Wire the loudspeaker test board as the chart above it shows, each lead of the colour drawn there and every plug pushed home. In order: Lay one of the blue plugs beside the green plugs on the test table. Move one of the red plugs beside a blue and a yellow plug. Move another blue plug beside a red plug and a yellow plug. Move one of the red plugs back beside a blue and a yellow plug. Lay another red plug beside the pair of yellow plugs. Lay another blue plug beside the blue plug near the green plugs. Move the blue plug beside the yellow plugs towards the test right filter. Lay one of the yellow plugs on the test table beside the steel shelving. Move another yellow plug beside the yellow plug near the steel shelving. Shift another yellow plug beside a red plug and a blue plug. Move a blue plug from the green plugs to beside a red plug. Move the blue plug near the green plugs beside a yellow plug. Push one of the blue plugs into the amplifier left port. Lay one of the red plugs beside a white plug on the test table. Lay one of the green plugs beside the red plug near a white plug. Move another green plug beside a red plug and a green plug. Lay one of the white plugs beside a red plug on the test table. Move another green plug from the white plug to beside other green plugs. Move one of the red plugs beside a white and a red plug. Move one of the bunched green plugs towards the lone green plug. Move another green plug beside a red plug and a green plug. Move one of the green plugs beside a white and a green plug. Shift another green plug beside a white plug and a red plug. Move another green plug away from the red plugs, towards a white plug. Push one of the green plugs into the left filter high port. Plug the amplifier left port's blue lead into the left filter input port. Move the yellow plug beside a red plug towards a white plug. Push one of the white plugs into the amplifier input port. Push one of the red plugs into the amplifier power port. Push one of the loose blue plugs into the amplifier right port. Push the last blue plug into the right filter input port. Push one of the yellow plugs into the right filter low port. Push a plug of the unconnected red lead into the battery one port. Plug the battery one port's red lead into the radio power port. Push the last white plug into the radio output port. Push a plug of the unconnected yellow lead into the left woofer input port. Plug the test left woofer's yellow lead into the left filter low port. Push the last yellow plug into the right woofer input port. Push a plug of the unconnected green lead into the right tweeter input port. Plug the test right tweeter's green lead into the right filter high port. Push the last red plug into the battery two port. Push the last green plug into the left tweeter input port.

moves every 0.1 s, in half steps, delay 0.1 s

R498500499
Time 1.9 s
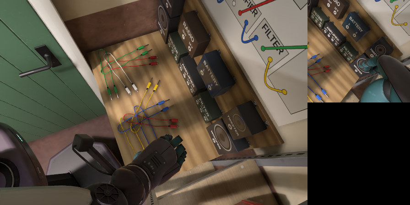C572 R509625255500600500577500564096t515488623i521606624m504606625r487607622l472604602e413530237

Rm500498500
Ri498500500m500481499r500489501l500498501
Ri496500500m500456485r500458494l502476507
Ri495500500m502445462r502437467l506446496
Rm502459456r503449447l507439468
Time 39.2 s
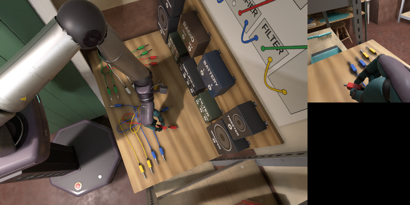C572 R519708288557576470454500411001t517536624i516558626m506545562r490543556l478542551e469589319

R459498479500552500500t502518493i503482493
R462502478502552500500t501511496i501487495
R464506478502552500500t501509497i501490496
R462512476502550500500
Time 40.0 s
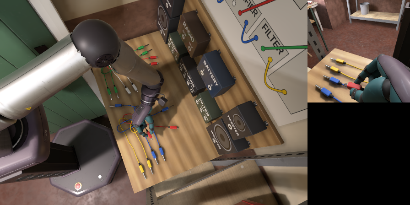C572 R505710281533576445414500449001t517536624i516559625m506545562r490543556l478542551e477594309

R450536475500550502500e540542425
R450542477500546500500e536542424
R453544478500538500500e531544427
R466542477500526500500e525542438
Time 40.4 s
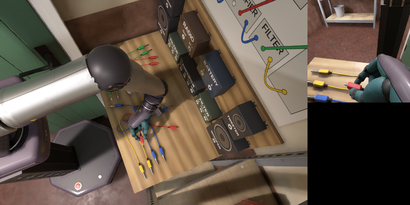C572 R498715277517576438403500474001t517536624i516559625m506545562r490543556l478542551e483599297

R480536478502516500500
R490528481
R497518487t500505499i501495499
Rt499500500i500500501
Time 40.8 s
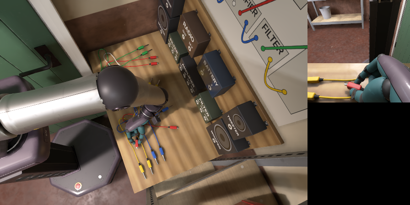C572 R493721273509577436401500486001t517536624i516559625m506545562r490543556l478542551e487605289

R499502496500500500500t500498500i500502500
Rt500496499i499504499
Rt499493499i499507499m500500502r500499502l500499501
Ri499507500m500497504r500500504l500499504
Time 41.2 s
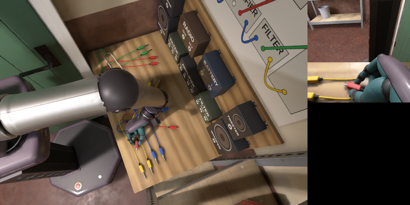C572 R493722273509577436401500486005t517533624i516561625m506545562r490543556l478542551e487606289

Ri500503500m500500506r500499504l500499503
Rm500500504r500498506l501499505
R498494500t499500501m500501507r500498505
R498488500r500500503l500500503
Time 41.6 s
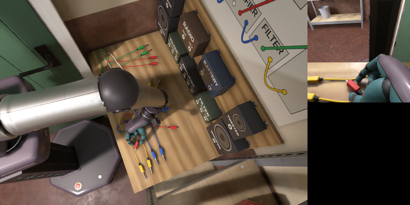C572 R493722273509577436401500486013t516527624i515567625m506544568r490542561l478540555e487606289

R498470502m500500505r500500502l500500502
R497448505r500500502
R496436509
R497436514l501500501
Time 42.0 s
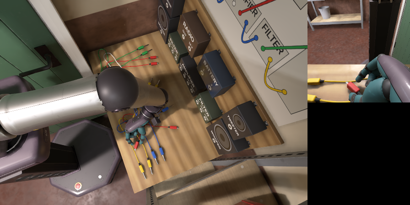C572 R493719273509577436401500486013t515527625i515567625m506544574r490541565l478540558e487603288

R498450512
hold
hold
hold
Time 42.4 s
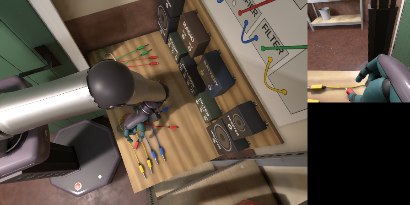C572 R493711275509577436401500486013t515527625i515567625m506544574r490541566l479540559e485595288

Rl500499500
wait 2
R506498499500498500500
R518496502500496500500
R540494506500492500500
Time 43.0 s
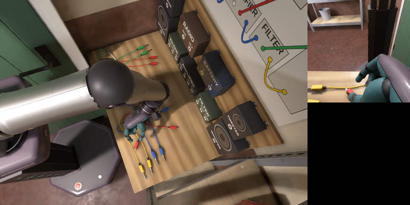C572 R493710275509577436401500486013t515527625i515567625m506544574r490541566l479539559e485595288

R559490510500488500500
R581488515500482500500
R594486517500480500500
R594486517500478500500
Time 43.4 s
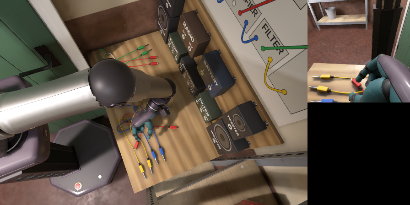C572 R503709277513577437402500479013t515527625i515567625m506544574r490541566l479539559e485597289

R587486514500480498500
R567490510500484498500
R548492506
R528494504500494500500
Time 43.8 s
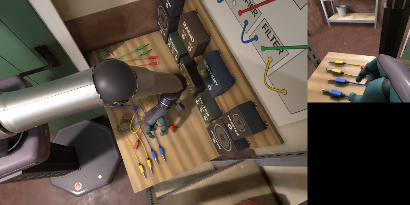C572 R516707279519577439405500470013t515527625i515567625m506544574r490541566l479539559e486601292

hold
hold
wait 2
R500506492
R500512482500498500500
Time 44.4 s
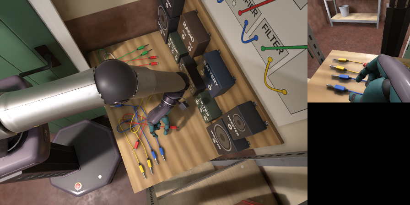C572 R519707280520577439405500468013t515527625i515567625m506544574r490541566l479539559e486603292

R499526463e503514495
R499536447500496500500
R501544437
R501548435500496498500
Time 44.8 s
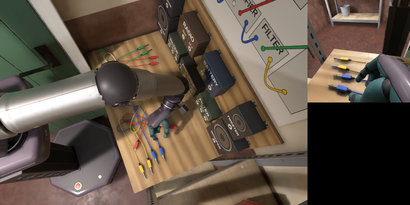C572 R519710276521577439406500467013t515527625i515567625m506544574r490541566l479539559e486604292

R502550443
R501546455
R500540471500498500500
R501534484
